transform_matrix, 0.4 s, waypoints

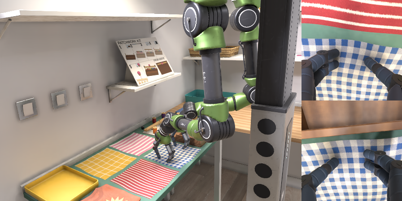R 378 -85 17, 0 0 -100, -100 0 0, 44, tips 0 -32 146, 12 29 147, -12 29 147. L 378 85 17, -1 0 -100, 100 0 -1, 45, tips 0 32 145, 12 -30 146, -12 -31 146. Base. Camera -292 1031 670, 59 -76 -28, -80 -60 -6
right matrix: -0.003 -1.000 -0.001 0.378 -1.000 0.003 -0.002 -0.085 0.002 0.001 -1.000 0.017; gripper: 0.044; thumb: 0.000 -0.032 0.146; index: 0.012 0.029 0.147; middle: -0.012 0.029 0.147
left matrix: 0.004 1.000 -0.006 0.378 1.000 -0.004 0.001 0.085 0.001 -0.006 -1.000 0.017; gripper: 0.045; thumb: 0.000 0.032 0.145; index: 0.012 -0.030 0.146; middle: -0.012 -0.031 0.146
base: 0.000 0.000 0.000

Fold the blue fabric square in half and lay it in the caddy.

right matrix: 0.000 -1.000 -0.003 0.377 -1.000 0.000 -0.002 -0.085 0.002 0.003 -1.000 0.015; gripper: 0.039; thumb: 0.000 -0.033 0.146; index: 0.012 0.022 0.147; middle: -0.012 0.023 0.147
left matrix: 0.004 1.000 0.006 0.378 1.000 -0.004 -0.004 0.087 -0.004 0.006 -1.000 0.014; gripper: 0.023; thumb: 0.000 0.025 0.145; index: 0.012 -0.024 0.146; middle: -0.012 -0.024 0.146
